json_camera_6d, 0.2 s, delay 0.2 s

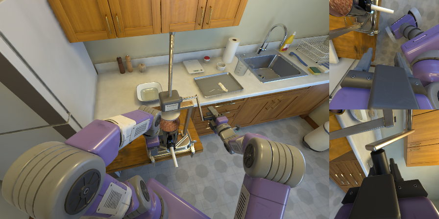R 247 9 795, -25 -64 73, -3 -74 -67, 32. L -53 167 661, 0 63 78, 22 76 -61, 64. Camera 967, 0 -62 -78
{"right": {"position": [0.247, 0.009, 0.795], "rotation": [-0.967, 0.192, -0.165, -0.034, -0.743, -0.668], "gripper": 0.032}, "left": {"position": [-0.053, 0.167, 0.661], "rotation": [0.975, -0.176, 0.138, 0.223, 0.759, -0.612], "gripper": 0.064}}

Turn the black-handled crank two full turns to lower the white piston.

{"right": {"position": [0.230, -0.016, 0.886], "rotation": [-0.968, 0.190, -0.164, -0.034, -0.748, -0.663], "gripper": 0.024}, "left": {"position": [-0.053, 0.166, 0.662], "rotation": [0.975, -0.176, 0.138, 0.223, 0.758, -0.613], "gripper": 0.064}}
